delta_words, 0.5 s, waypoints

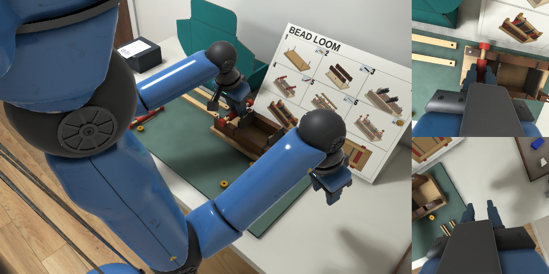R 253 602 453, 29 94 16, 47 0 -88, 32. L 88 646 787, 24 94 26, 72 0 -69, 20. Base. Camera 734, -1 69 72, 100 1 0

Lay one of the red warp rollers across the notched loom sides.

R right 0 L down 15 away 1 close 20 B500500500
